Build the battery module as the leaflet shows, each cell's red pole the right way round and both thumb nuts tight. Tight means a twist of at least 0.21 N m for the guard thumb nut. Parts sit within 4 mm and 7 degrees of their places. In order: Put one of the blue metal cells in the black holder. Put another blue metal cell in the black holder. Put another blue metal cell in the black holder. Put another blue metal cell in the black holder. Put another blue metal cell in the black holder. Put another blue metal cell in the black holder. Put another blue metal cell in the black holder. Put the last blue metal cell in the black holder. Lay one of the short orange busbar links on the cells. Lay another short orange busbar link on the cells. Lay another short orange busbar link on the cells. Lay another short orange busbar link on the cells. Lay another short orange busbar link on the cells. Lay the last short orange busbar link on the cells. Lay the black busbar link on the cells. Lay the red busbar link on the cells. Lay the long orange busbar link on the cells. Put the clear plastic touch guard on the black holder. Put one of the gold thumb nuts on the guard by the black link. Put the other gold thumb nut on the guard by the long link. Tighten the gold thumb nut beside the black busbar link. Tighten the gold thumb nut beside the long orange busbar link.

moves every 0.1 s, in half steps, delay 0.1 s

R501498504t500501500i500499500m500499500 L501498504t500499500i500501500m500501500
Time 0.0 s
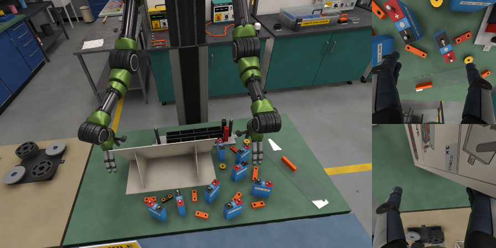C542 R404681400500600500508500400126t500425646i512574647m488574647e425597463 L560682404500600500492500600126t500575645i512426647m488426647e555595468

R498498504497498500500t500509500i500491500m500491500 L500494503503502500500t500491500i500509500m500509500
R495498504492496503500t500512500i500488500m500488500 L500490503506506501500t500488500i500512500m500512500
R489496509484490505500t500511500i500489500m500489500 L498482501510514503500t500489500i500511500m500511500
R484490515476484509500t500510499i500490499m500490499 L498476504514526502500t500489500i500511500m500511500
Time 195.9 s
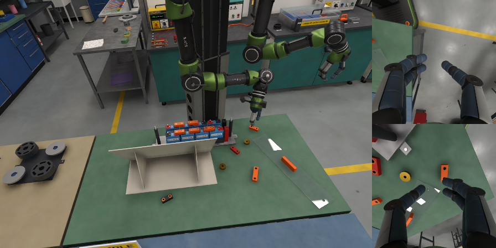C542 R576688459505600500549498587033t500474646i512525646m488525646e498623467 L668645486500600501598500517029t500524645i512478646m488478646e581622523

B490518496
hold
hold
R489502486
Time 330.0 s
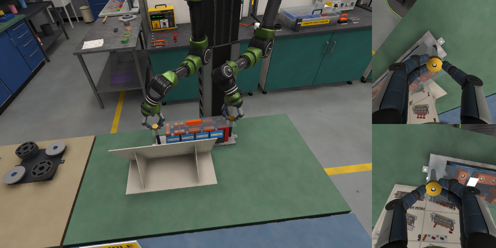C542 R447675441501600500599499516022t500478645i512517646m488517647e506622519 L544675451499600501563501423022t500522645i512484646m488484647e591620528

R500496503500656503500t500511497i500495499m500491497 L502496503497654500500
R500496503501656502500t500509497i500496498m500493497 L502496503497654502500
R500496503501636502500t500504498i500498499m500496498 L501496502497636502500t500493498i500505498m500506498
R500496503501596502500t500499500i500499500m500499500 L501496502495596504500t500499500i500501500m500501500
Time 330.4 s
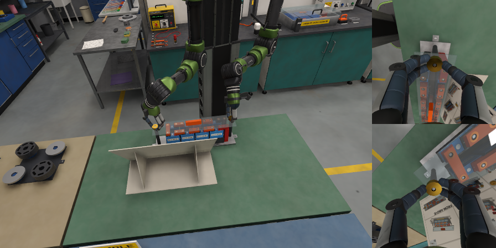C542 R447675441501600499580499440022t500478645i512518646m488517647e500623508 L544675451501600502489502401022t500523645i512484646m488484647e599622535

R500496503501534502500t500498500i500501500m500501500 L500496500497534502500t500501500i500499500m500499500
R500496503500462500500t500497500i500502500m500502500 L501496502497462502500t500503500i500498500m500497500
R500498503500404500500t500496500i500504500m500503500 L501498502500404500500t500504500i500497500m500497500
R501498502500368500500t500497500m500503500 L500498503500368500500i500497500m500497500
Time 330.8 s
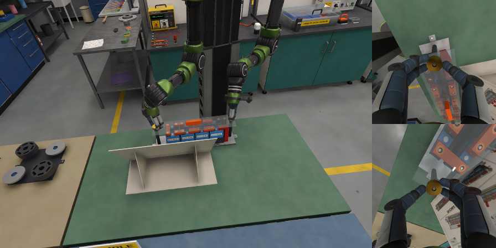C542 R447675441501600499580499439028t500475645i512520646m488520647e500623508 L544675451500600501488501401028t500526645i512481647m488480647e599622536

R502498503501352502500t500500501 L500498500499352498500i500497500
R502498503500344503500t500501500i500503500m500505499 L500498500497346500500i500496500m500497500
R501496504498344501500t500504500i500496500m500493499 L502496499498346497500i500506499m500507499
R500496503497348502500t500505500m500494499 L502496499498348497500i500506499m500507499
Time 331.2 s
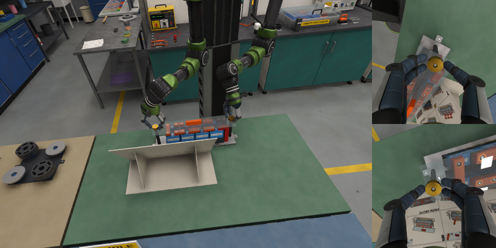C542 R447676441502600501599498513031t500475645i512522646m488523647e506622518 L544675451498600501561502421032t500527645i512479647m488479647e592620529

R498494501495366504500t500501500m500495500 L502496499499364496500i500505500
R497496500494402505500t500499500i500496500m500495500 L503496500500402497500i500499500m500506499
R499496498495454504500i500496500m500500501 L503498500500454497500t500498500i500501500m500503499
R501496502497522502500i500496500 L504498502502522499500t500493499i500505499m500506498
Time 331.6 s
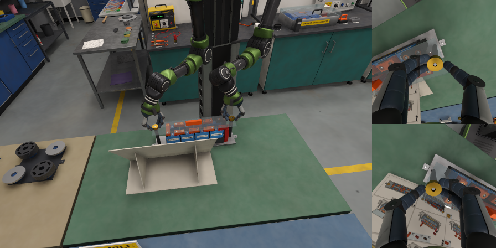C542 R447675441501600501575499566026t500474646i512518647m488518647e510621523 L543675451499600499595500468028t500527645i512482647m488483647e585617521

R501496502498578501500t500505499i500497499m500496499 L504500502502578499500t500489497i500509497m500510496
R501498502498620501500t500510497i500494498m500492497 L504500505500620500500t500489497i500510497m500511496
R500498500498640501500t500514495i500492496m500489495 L504500505500642500500t500489497i500511496m500512496
R500496500500652503500t500513496 L504498505500652500500
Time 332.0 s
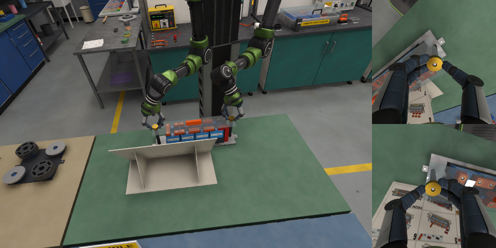C542 R447675441502600500597498524022t500476645i512515646m488517647e507622520 L543675451499600501570501429022t500523644i512484646m488484647e590619527

R497496500501656502500i500493497m500489496 L504498502497656500500
R498496501502658503500i500493498 L504498502497658500500
R498494501502650503500t500509498i500495499m500492498 L504498502496652501500t500492498i500507498m500508498
R498494501502614503500t500503499i500498499m500497499 L503498500494616502500t500497499i500503499m500503499
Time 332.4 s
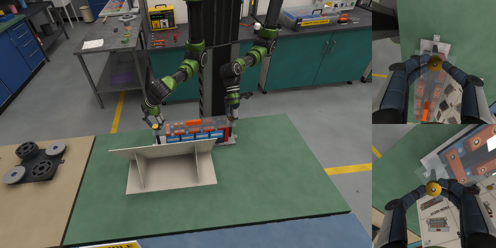C542 R447675441501600499584499446022t500477645i512516646m488517647e501623509 L544675451501600502497502400022t500524645i512484646m488485647e598622535

R498496501503564500500t500499500i500500499m500500499 L502498499494566502500t500501500i500499500m500499500
R500496503502490499500t500497500i500502500m500502500 L503498500497490502500t500502500i500498500m500498500
R500496503500426500500t500496500i500502500m500502500 L503498500498426501500t500504500i500497500m500497500
R500498503500378500500i500502500 L501498502500380500500
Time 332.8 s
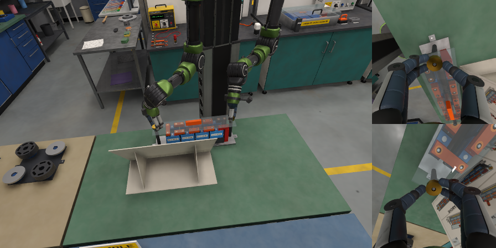C542 R447675441501600500576499435028t500474645i512519646m488520647e499623507 L544675451500600501483501402027t500526645i512482647m488482647e600622536

R501498504500356500500t500499500 L500498500499358498500t500501500i500498500m500498499
R501498504498348501500t500502500 L500496500497348500500t500498501i500495500m500494500
R501496504498346501500t500503500 L499496498496346498500i500495500
R500496503497348502500t500502500i500503500m500504500 L500496500498348497500m500496500
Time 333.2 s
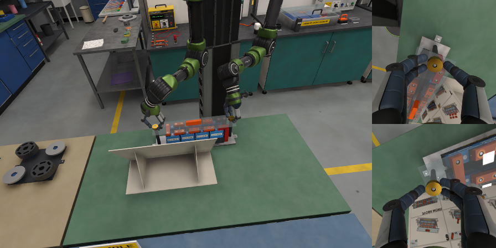C542 R447675441502600501600498505028t500475645i512520646m488520647e505622517 L544675451499600501555501416032t500526645i512477647m488477647e592620530

R498496501495354504500i500504500 L500498500500354497500
R497496500494390505500 L503496500500388497500
R497496500494432505500 Lt500501500
Rt500500501
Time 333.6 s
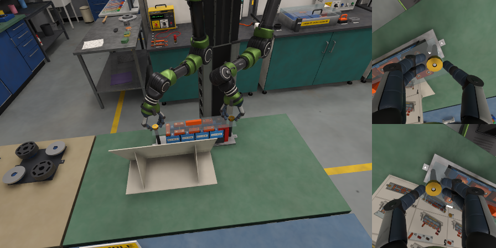C542 R447675441501600501577499564031t500475645i512523646m488524647e510621523 L544675451499600500594500466033t500526646i512475647m488475647e585617521

Rt500499500i500501500 L502498503
Rt500499500 L501500504500496500500
Ri500501501m500501500 L500500503
R501498502500500500500
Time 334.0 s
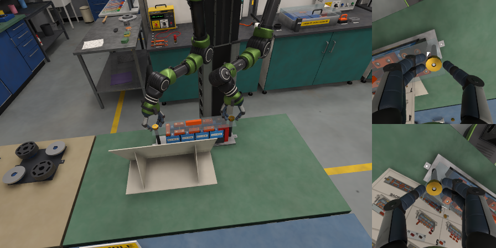C542 R447675441500600499573500568033t500474645i512524646m488524647e511621523 L544675451500600500596500471034t500527646i512475647m488475647e584617520

hold
Rt500502501i500497500m500496500 Lt500497500i500503500m500503500
Rt500504501i500494500m500494500 L502498503t500494500i500505500m500505500
Rt500505500 Li500505500m500505500
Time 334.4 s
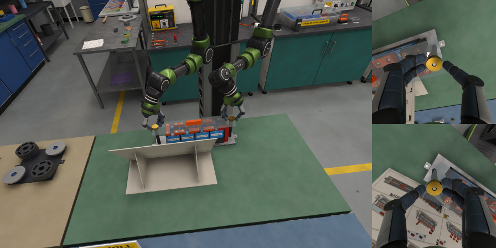C542 R447675441500600500573500568029t500476646i512522647m488522647e511621523 L544675450500600500596500471030t500524646i512478647m488477647e584617520

Rt500506500i500494500m500494500 Lt500499500i500505500m500505500
Rt500501500i500494500m500498500 Li500505500m500505500
Rt500504499i500497499m500497499 Li500505500m500501500
Rt500516494i500489496m500488496 Lt500496499i500502499m500503499
Rt500526488i500481492m500479492 Lt500483494i500510496m500511496
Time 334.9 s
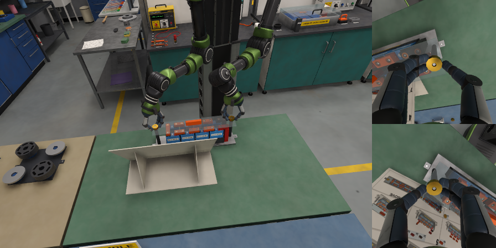C542 R447675441500600500574500568023t500479646i512518647m488519647e511621523 L544675451500600500596500471025t500524646i512482647m488481647e584617520

Rt500531484i500477489m500475489 Lt500476490i500516493m500517493
Rt500529485
Rt500529485i500477490m500475489 Lm500517494
hold
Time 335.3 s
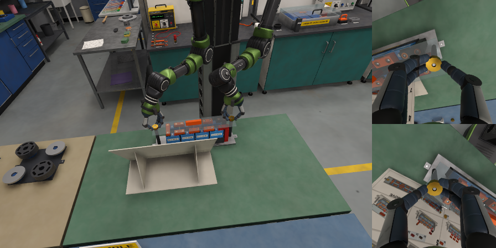C542 R446675441500600500574500568020t500480645i512517646m488519647e511621523 L544675451500600500596500471021t500521645i512483646m488482646e584617520

L500498503500502500500
R502496503500518500500 L500498503500518500500
R502496503500540500500 L500498503500540500500t500478490i500517493m500518493
R502496503500560500500 L500498503500560500500t500475489i500519493m500520492
R502496503500570500500 L500498503500570500500t500472486i500521491m500522490
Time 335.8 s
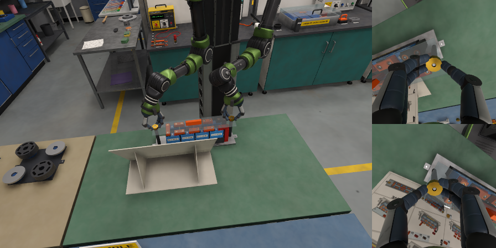C542 R446675441501600500583499556020t500480645i512517646m488519647e510621522 L544675450500600500590500457021t500521645i512484646m488482646e586618522

R502496503500574500500 L500498503498574501500t500471486i500522491m500523490
R502496503500576500500 L500498503498576501500
R502496503500578503500 L500496503497578500500
R502496503500578503500 L500496503497578500500
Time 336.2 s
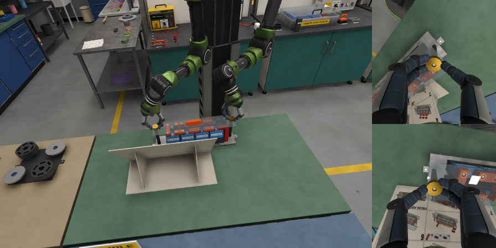C542 R446675441501600500598499521020t500480645i512517646m488519647e507622520 L544675450500600501568501426020t500521645i512484646m488482646e590620527

R502496503501578502500 L500498503497578500500
R502496503500578500500 L500498503498578501500
R502496503500578500500 L500496503498578501500
R501496502500578500500 L500496503498576501500
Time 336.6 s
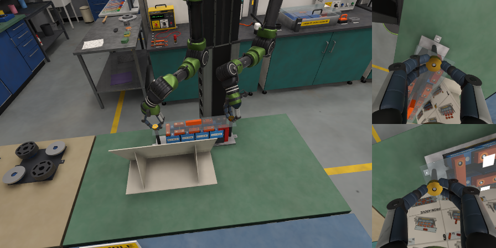C542 R446675441501600500598499481020t500480645i512517646m488519647e504623515 L544675450500600501533501406020t500521645i512484646m488482646e595621532

R503496500500578500500 L500496503498576501500
R503496500501576502500 L501496504498576501500
R503496500500576500500 L500496503498578501500
R501496502500576500500t500525488i500481492m500478491 L500496503498576501500t500475489i500519492m500520492
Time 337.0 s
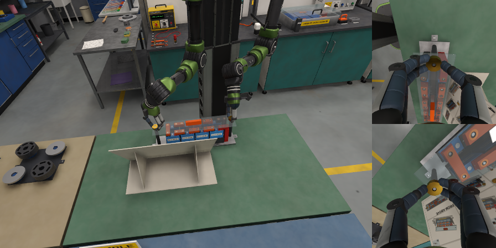C542 R447675441500600499583500444020t500480645i512517646m488519647e500623509 L544675450500600501494501400020t500521645i512484646m488482646e599622535

R501496502500562500500t500511496i500492497m500491497 L500498503498562501500t500489496i500508497m500509497
R501496502502542499500t500499500i500501500m500501500 L501498504498542501500t500501500i500499500m500499500
R501496502502524499500t500498500i500502500m500502500 L501496504t500502500i500498500m500498500
R501496502t500498500i500503500m500503500 L500496503498510501500t500503500i500497500m500497500
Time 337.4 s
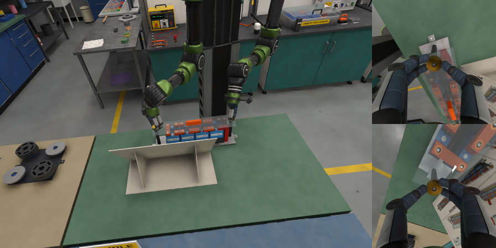C542 R447675441500600500565500424025t500477645i512518646m488520647e498622504 L544675451500600500467500406025t500523645i512482646m488481646e600622537

Rt500497500i500504500m500504500 Lt500503500i500497500m500496500
R501498502500498500500t500495500i500507500m500505500 L501500502500498500500t500504500i500493500m500495500
R502500503500464500500 L502500503500464500500i500493500
R502500503500418500500t500498500 L502502503500420500500t500501500i500495500m500497500
